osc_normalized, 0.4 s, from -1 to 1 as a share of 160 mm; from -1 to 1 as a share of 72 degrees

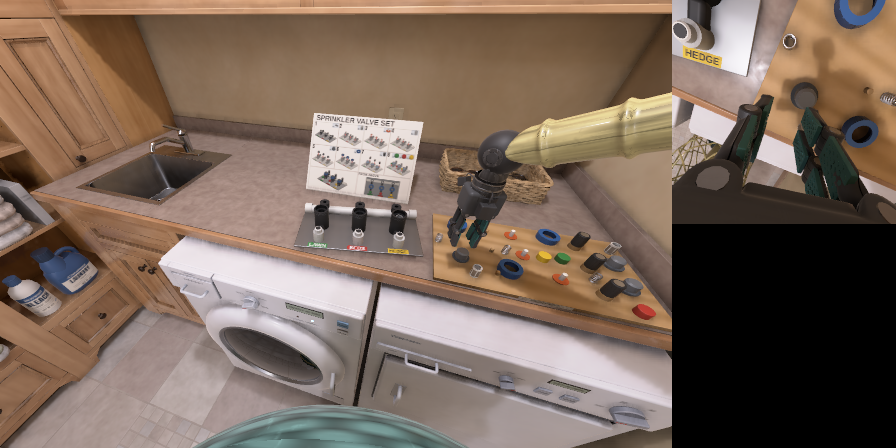R 636 -280 117, 0 1 -100, -2 -100 -1, 36. Base. Camera 135 7 558, 76 7 -65, 10 -100 0

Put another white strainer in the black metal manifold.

[-0.215, -0.248, -0.152, 0.000, 0.000, 0.000, 0.35, 0.000, 0.000, 0.000]
